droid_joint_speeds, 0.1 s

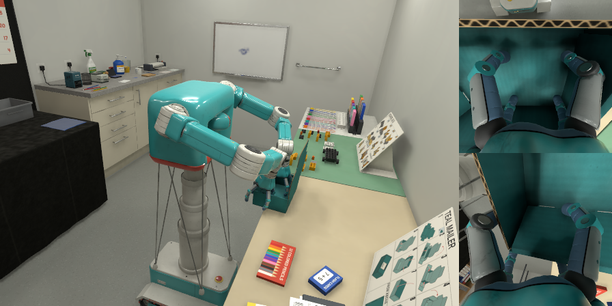R joints 76 29 -88 97 90 -79 131, 345 -76 814, -24 -7 -97, 65 -75 -10, 100, tips 0 -57 123, 58 0 123, 0 57 123, -56 0 123. L joints 64 31 -76 97 68 -82 29, 408 92 795, 0 0 -100, -66 75 0, 100, tips 0 57 123, 57 0 123, 0 -57 123, -57 0 123. Torso joints 446. Base. Camera 544 -1134 1511, -28 87 -41, 94 33 5

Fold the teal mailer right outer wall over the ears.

[-0.03, 0.06, -0.01, 0.04, 0.02, -0.02, -0.03, 0.21, 0.000, 0.000, 0.000, 0.000, 0.000, 0.000, 0.000, 0.000, 0.000, 0.000, 0.000, 0.000, 0.00, 0.00, 0.00, 0.00, 0.00, 0.00, 0.00, 0.21, 0.000, 0.000, 0.000, 0.000, 0.000, 0.000, 0.000, 0.000, 0.000, 0.000, 0.000, 0.000, 0.000, 0.000, 0.000, 0.00]
